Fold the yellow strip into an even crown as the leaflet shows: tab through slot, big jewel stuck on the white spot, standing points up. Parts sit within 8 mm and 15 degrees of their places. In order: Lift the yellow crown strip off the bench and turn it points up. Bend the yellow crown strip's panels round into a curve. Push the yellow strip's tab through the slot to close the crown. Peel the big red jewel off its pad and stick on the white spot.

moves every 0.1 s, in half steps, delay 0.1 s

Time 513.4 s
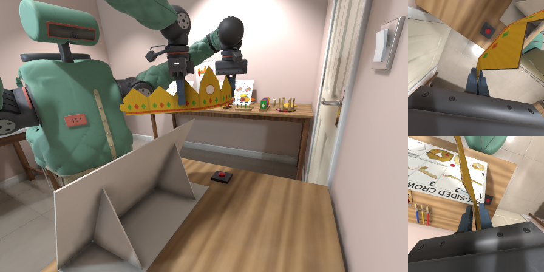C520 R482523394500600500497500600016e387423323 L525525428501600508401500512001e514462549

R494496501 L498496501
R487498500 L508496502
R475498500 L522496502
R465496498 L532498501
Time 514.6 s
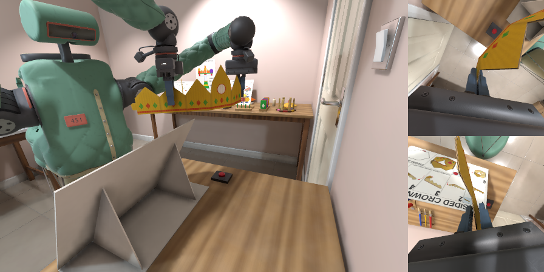C520 R474523394500600499497501600010e382421321 L534525429501600509401500512001e515463549

hold
hold
hold
hold
R500498496500506500500 L493496504500492500500
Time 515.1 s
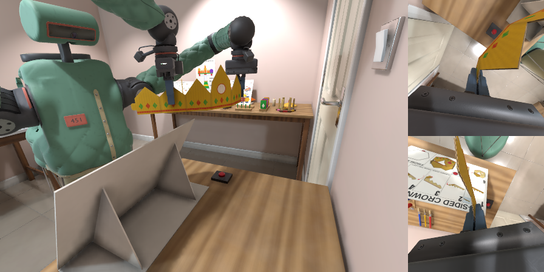C520 R474523394500600500497500600001e381421320 L534525429501600508401500512001e515464549

R507498492499514498500 L489496508500484500500
R516498487497524499500 L481496515500474500500
R522496486498532501500 L476498518500468500500
R525498487500536500500e520492528 L471498518501464502500e497512511
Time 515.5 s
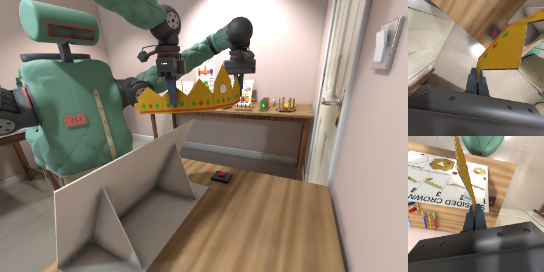C520 R477523392500600500512500599001e382420322 L531525431500600508400500495001e514465552

R528498485499536498500 L472496515501464502500
R529496486499536498500 L469496514500464500500
R532496487499536498500 L466496514500462500500
R530498493500534500500 L465498512501462502500
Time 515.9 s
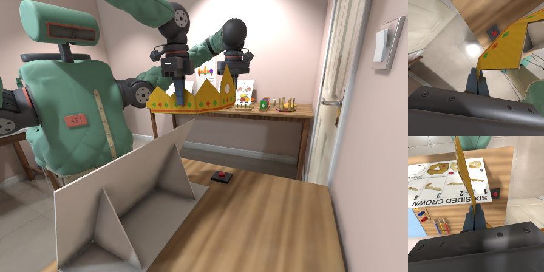C520 R483523390500600500534500594001e383418327 L526525434498600507404501473001e513467555

R530498493500534500500 L466498509501464502500
R529498495497532499500 L469498506500468500500
R525496496497528499500 L472496504500474500500
R515496499499518498500 L479496503500482500500
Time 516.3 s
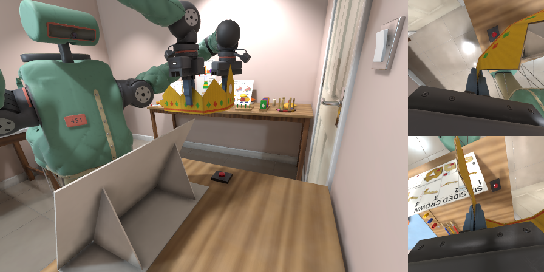C520 R490523388500600500557500582001e387416333 L520526436496600506414500448001e510466558

R508498498499510498500 L487496500500490500500
R496498500499498498500 L500496500500502500500
R484498500500486500500 L512496501501514502500
R473498501500474500500 L522496499501526502500
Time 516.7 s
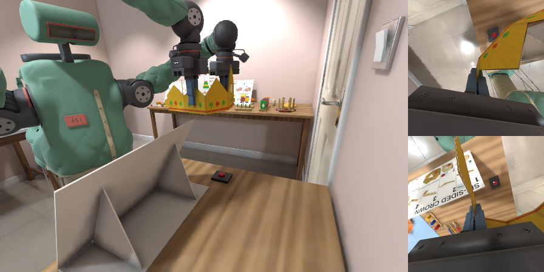C520 R491523388500600500558500581001e388416334 L519526436497600506415500447001e510465558

R467498502499466498500e497512479 L528498496501534502500
R464498506499462498500 L531498494500538500500
R465496507499462498500 L530496497500536500500
R469496510499466498500 L528496496500534500500
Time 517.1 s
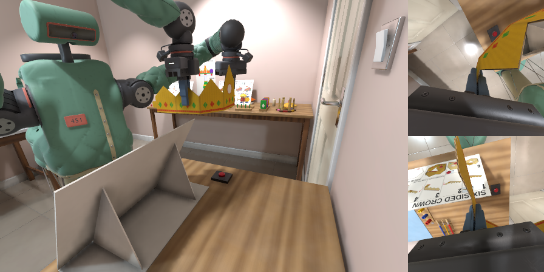C520 R484523389500600500534500594001e384418327 L527526435498600507404500471001e512467556

R474498507500472500500 L519498494501528502500
R482498505500480500500 L513498495501520502500
R488498504499488498515 L507496496500512500500
R492498502499494498500
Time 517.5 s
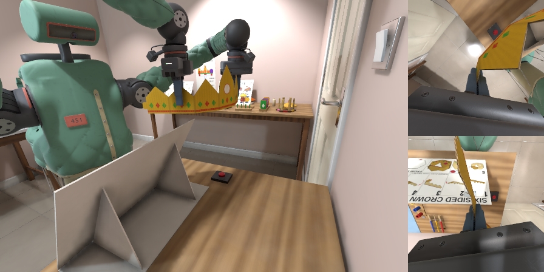C520 R481523390500600500519500598001e383420324 L530526434499600507401500486001e513468555

hold
hold
R497496499
R496494500501502506500 L500498500
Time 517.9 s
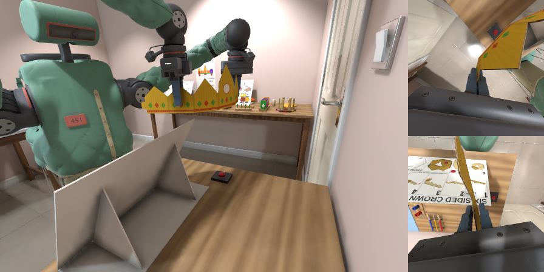C520 R480523391500600500518500598016e383420324 L530526434499600507401500487001e513468555

R489490501502500517500 L502498499
R484486504505500527500 L506498499
R480482504506500533500 L508496498
R480480504508500536500 L508496498
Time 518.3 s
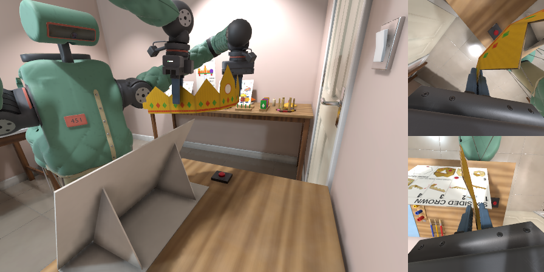C520 R478521391484599503519500598016e388423323 L532526434499600507401500486001e513468554

R478482505507500537500e549530503 L506496499
R477486503507500537500e551530506 L507496501
R477488503507500537500e551532506 L509496500
R478490505508500539500e554538503 L509496500
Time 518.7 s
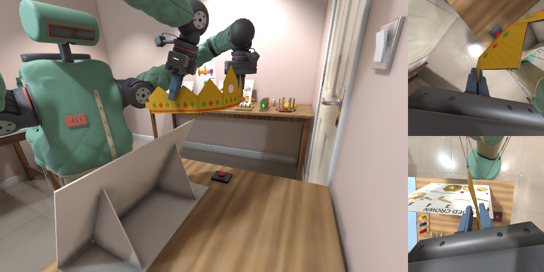C520 R475518392462592507519500598016e393427323 L534526434499600507401500486001e514467554

R477492503507500537500e552538504 L510496497
R479494503506500533500e545534503 L508498498
R481494503506500528500 L506498499
R486494503503500519500 L504496500
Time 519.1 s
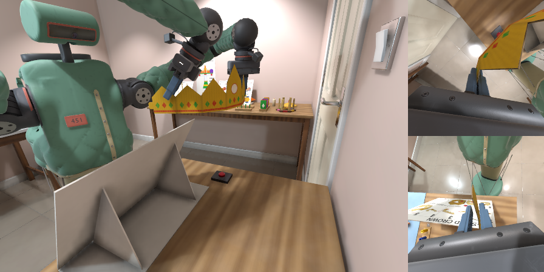C520 R470517393438578512518500598016e402433323 L537526433499600507401500486001e514467553

R489496501501500511500
L498496501
R494498501501500502500
hold
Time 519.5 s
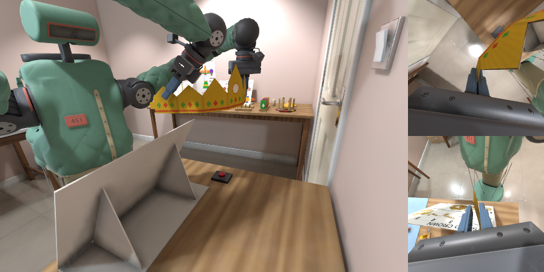C520 R469517393434574512518500598016e403434323 L537526433499600507401500486001e514467553

R497498499500500500484
hold
hold
hold
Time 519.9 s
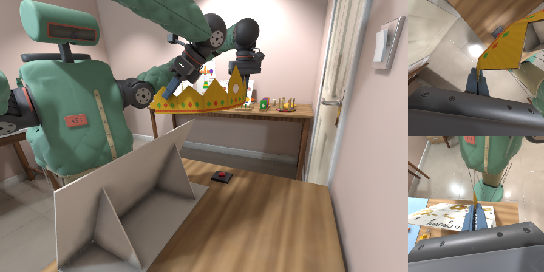C520 R469517393434574512518500598001e403435323 L538526433499600507401500486001e514467553

hold
hold
R502498499500506500500 L492496502500492500500
R507498501500516500500 L488496504500484500500
R513498500500526500500 L483496507500474500500e503506501
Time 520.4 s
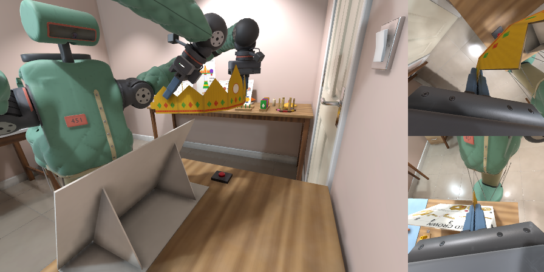C520 R470517393434574514521500598001e403435323 L537526434499600507401500483001e514467553

R520498498500532500500 L480496509500466500500
R522498499500536500500 L477496508500462500500
R525498500499538498500 L478496505500462500500
R526498502499538498500e502502499 L476498506500462500500
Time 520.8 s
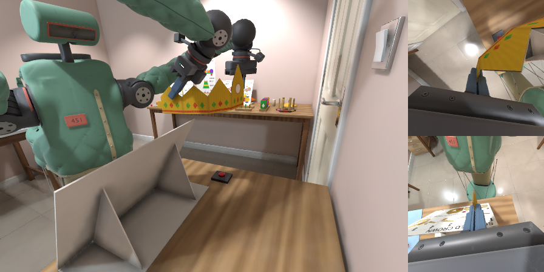C520 R475517393439574529543500590001e402435321 L534526435497600507408500460001e513468555

R526498502500536500500e504502503 L476498506500462500500
R525498505500536500500 L476498506500462500500
R527498504499538498500 L475496504500462500500
R527498504499538498500 L476496502500462500500
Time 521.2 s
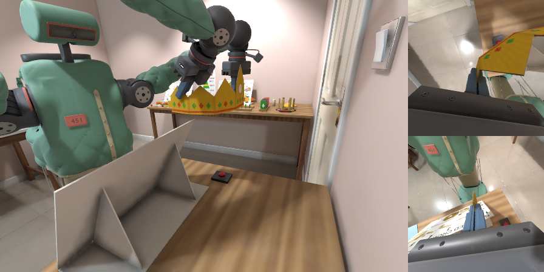C520 R482517393451574545567500574001e399433320 L529526436495600505425500434001e510466558

R527498504499538498500 L475496500500462500500
R528498505500538500500 L475496500501462502500
R528498505500536500500 L475496500501462502500
R528498505499536498500e502494508 L475498500500462500500
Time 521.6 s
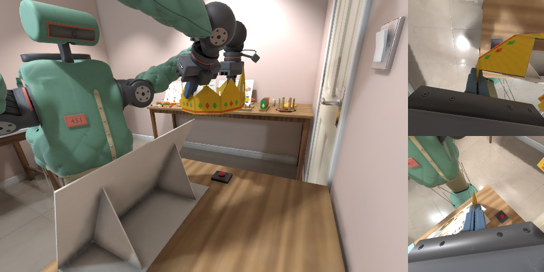C520 R487517394462574555583500556001e397433319 L525526436494600504442500418001e509464558

R529498507499538498500e499490512 L475498500500462500500
R527498508499538498500 L477496499500464500500
R527498508499536498500 L478496496500462500500
R521498514500534500500 L482496487501464502500
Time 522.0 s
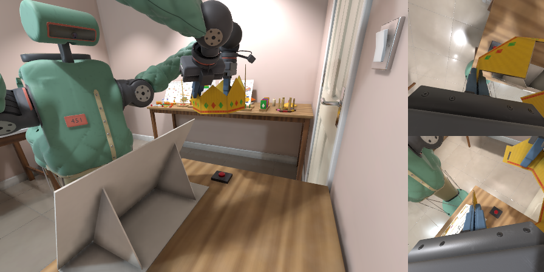C520 R494518396478574563595500533001e394430320 L520526436493600502466500406001e506461559

R517498523500534500500 L489498479501466502500
R513500527499532498500 L493498474500468500500
R511498528497532499500 L493496474500468500500
R511496528497532499500 L491496475500468500500
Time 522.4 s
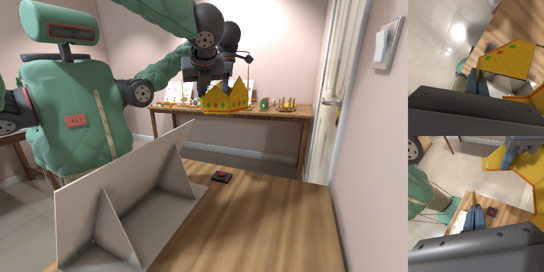C520 R498518401495574567600500507001e391426323 L519527431493600500493500400001e504452554

R513498527497532499500 L489496476500468500500
R512498523499528498500 L490496478500472500500
R510498518500522500500 L492496481502476499500
R507498512498516501500 L492496486501484502500
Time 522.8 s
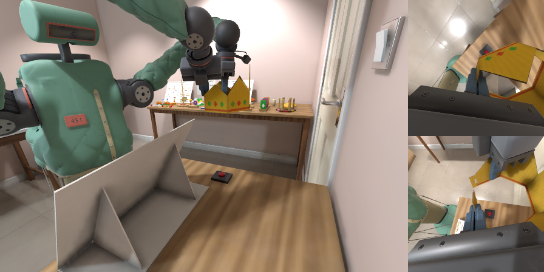C520 R501518406509574567599500487001e389422327 L517527426493600499513500401001e502445549

R502498508497510499500 L495498491500490500500
L496496497
R496498502499502498500
hold
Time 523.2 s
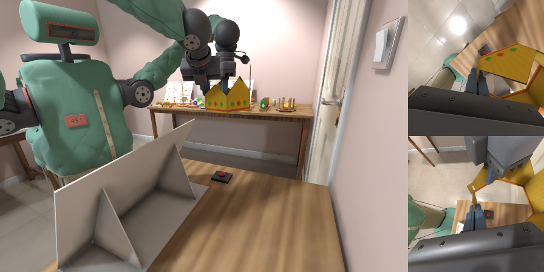C520 R502518407512574566598499483001e389420328 L517527425493600498518500402001e502443548

hold
R497498499498500501500
hold
hold
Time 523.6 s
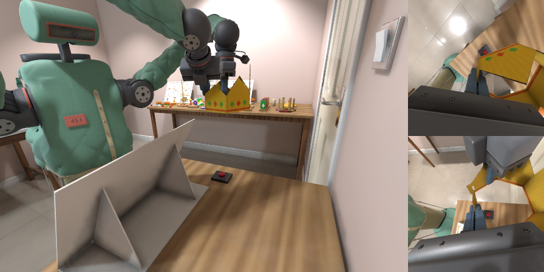C520 R502518407512574566598500482001e389420328 L517527425493600499517500402001e502443547

hold
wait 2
R496498502500502500500
R494498506500504500500
R493498508498508501500
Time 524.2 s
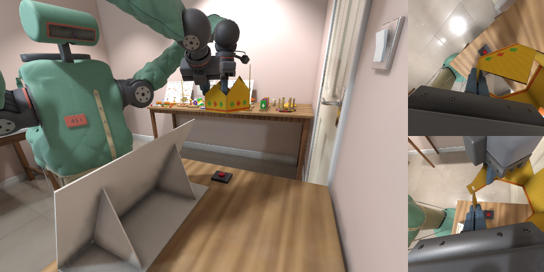C520 R502518407512574566598500482001e389420328 L517527425493600499517500402001e502443547

R494498510497510499500
R492498511497510499500
R492498511500510500500
R494498510500510500500
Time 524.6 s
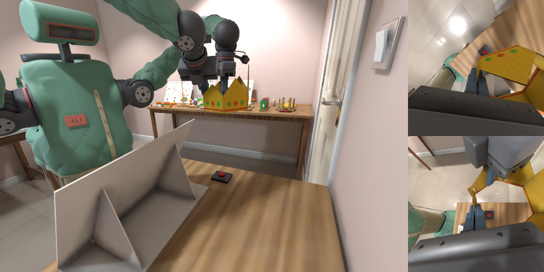C520 R501518409517574565597499475001e387418330 L517527425493600498517500402001e502443548

R497498511498510501500
R497498511498510501500
R498498513498510501500
R498498513
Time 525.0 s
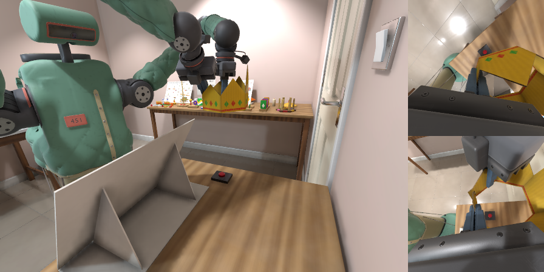C520 R501518412522574563595500468001e386415333 L517527425493600499517500402001e502443547

R499498510499504498500
R498498505
R497498504 L497496499
R496498502498500501500
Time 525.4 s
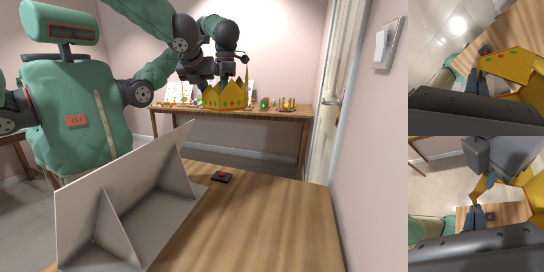C520 R501518413524574563594499466001e386415334 L517527425493600499517500402001e502443547

hold
hold
R496498502500498500523
hold
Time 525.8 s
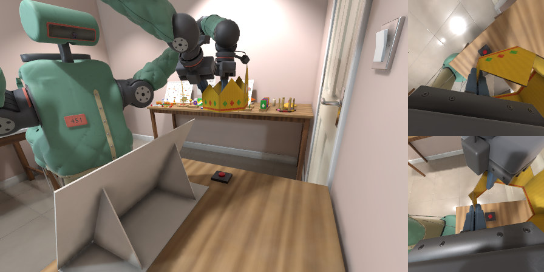C520 R501518413523574563594500466001e386415334 L517527425493600498517500401001e502443548

hold
hold
hold
hold
R494492494
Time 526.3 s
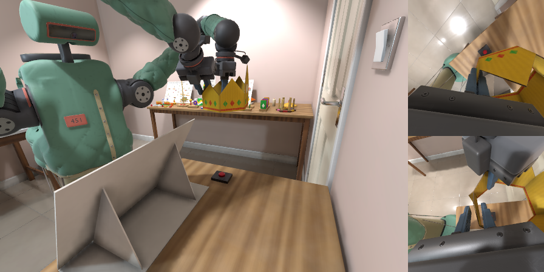C520 R501518413523574563594500466024e386415335 L517527425493600499517500402001e502443547

R492476481e493494504
R488454465500502500500e478486501
R488430449500504500500 L497498499500502500500
R495420432500506500503 L499504494500506500500
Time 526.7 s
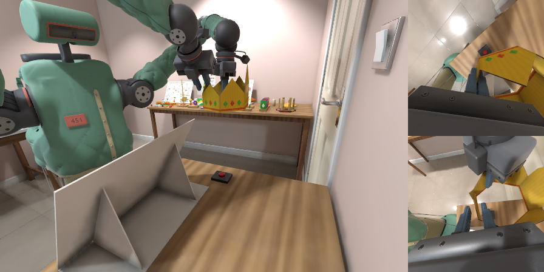C520 R500510407524574562594500465024e379411334 L517527425493600499517500401001e502443547

R511430424498510501500 L501518481500510500500
R529452416495512503504 L505538468500512500500
R544488410488516504500 L507560451500514500500
R553524410483516507500e546512518 L506574440500516500500
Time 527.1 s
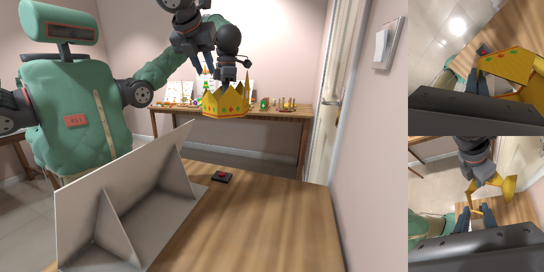C520 R503500392527576559591500459028e374409334 L518532420492600500510500401001e505443543

R555546418482516510500e561530499 L502578433500516500500
R556558427482516510500e570536499 L501574436500514500500
R558564435482516510500e580536509 L502568440499514498500
R561566449479516511504e589538522 L501554452497514499500
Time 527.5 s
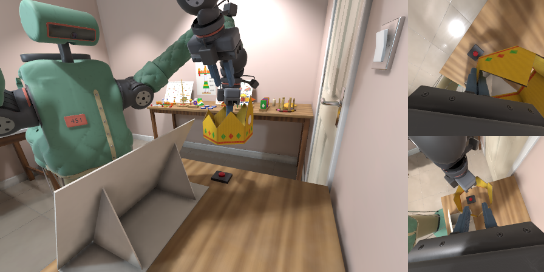C520 R517512374527585545585500448028e386414336 L520551405492600501498501400001e516441519

R562566471474514514500e599544531 L501534468497514499500
R553568492475512513497e596548530 L502518483498510501500
R535564510484506509500e577544520
R516556516495502503490 L496498497499502498500
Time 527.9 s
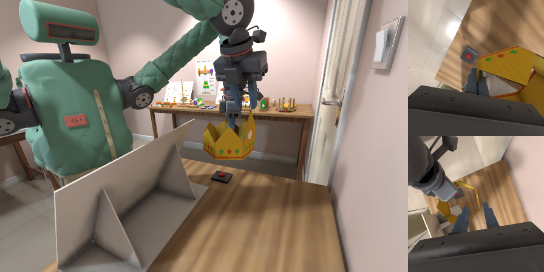C520 R529526371522593530581500441026e401420342 L521556401492600501491500400001e519442512

R506548515
R504538511e538538486
R505524509
R503512505
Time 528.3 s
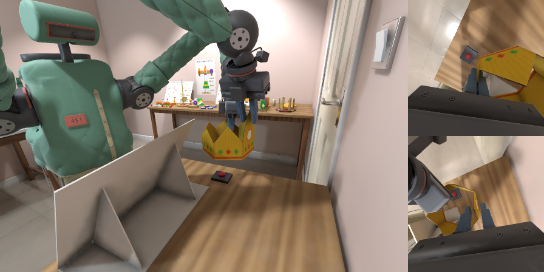C520 R531535373522593529581500441022e406425341 L520556400493600501490500400001e519442512

R499504503
R496498502500500500497
hold
R496496500500500500481 L497496499
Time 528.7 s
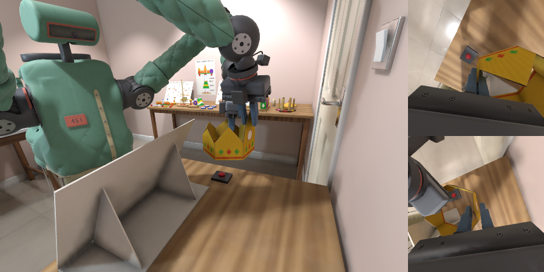C520 R531536374521593529581500441019e407425341 L520556401493600501491500400001e519442512

hold
hold
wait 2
L496496502500500500523
hold
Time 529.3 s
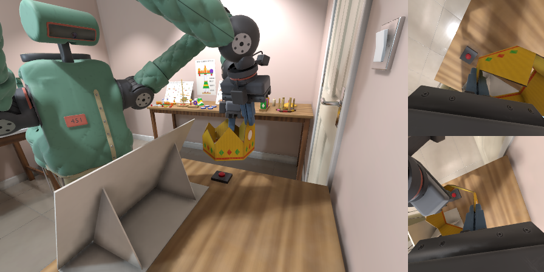C520 R531536374521593529581500441001e407425341 L521556401493600501490500400001e519442512

hold
hold
hold
hold
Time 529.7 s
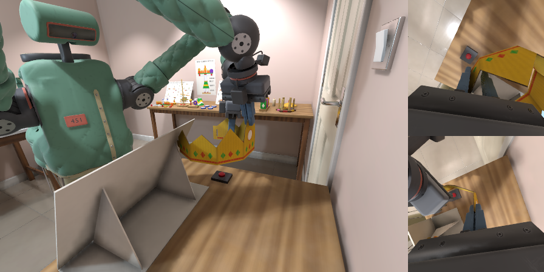C520 R531536374521593529581500441001e407425341 L520556401493600501490500400024e519442512

L497488499
L500470500
L502444499
L503418501
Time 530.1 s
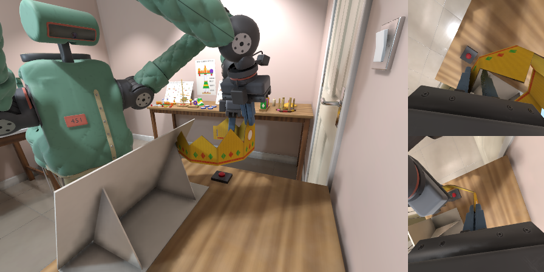C520 R531536374521593529581500441001e407425341 L521553401493600501490500400024e518441514

L504400500
L504394500
R498494501499498498500 L504396498500498504503
R501484502499490498500 L504398500501496511500
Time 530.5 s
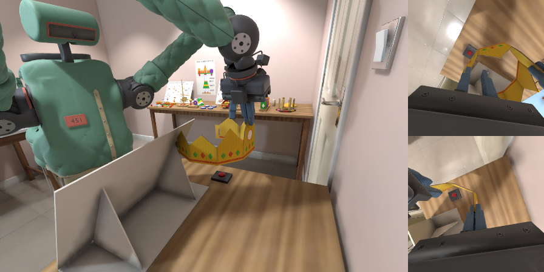C520 R531536374521593529581500441001e407425341 L522535401493600501490500400024e513438519

R503474505500480500500 L506420503501496515505
R505468504500472500500 L504458507501496515500
R506468503500466500500 L503498510500496513507
R503474496500462500500 L501524511502498512500
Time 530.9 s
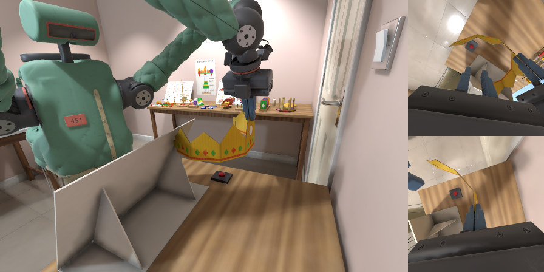C520 R532532375518593531588499452001e407427338 L524520401484599501493500400024e512437523

R501480493500462500500 L499538510501498511500
R498490488500462500500 L498548508500498509500
R494498485500462500500 L496552509500498509500
R493506479500462500500 L496556509500498509500
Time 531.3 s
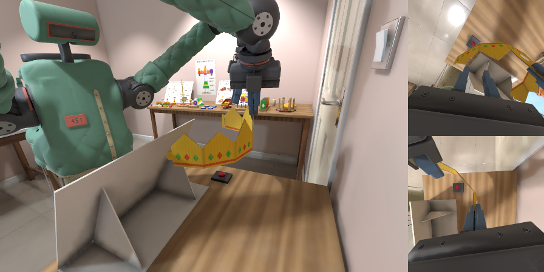C520 R533528373509593535597499477001e409433332 L524527403476597501495500400031e515442524

R491512475500462500500 L496560509500498509504
R490522473500462500500 L496562509499498507500e532540492
R487526473500462500500 L496562509499498507500
R486534471500462500500 L493562508499498507500
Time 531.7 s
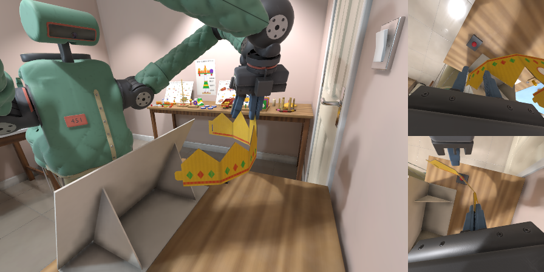C520 R532531368499593536600500504001e412441326 L524540405470595501496500400035e520449524

R484540470500464500500 L491562509501498506500
R483544468500462500500 L491564509501498506500
R480548468498462501500 L493564508499498507503
R479554470498462501500e530554488 L492564507499498507500
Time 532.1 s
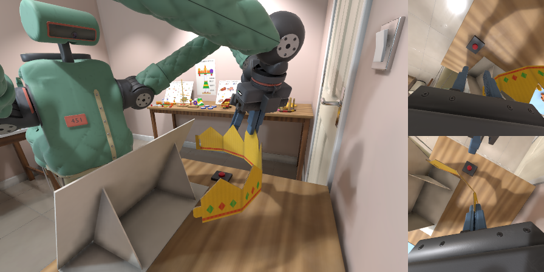C520 R529541361488593534594500534001e416452319 L523556407464593501498500400035e525457523

R481556474500464500500e528554489 L490562507499498507505
R479560475500462500500e527556487 L488562507501498506500
R478564476499462498500 L488560507501498506500
R475568479500462500500 L487558505499498507500
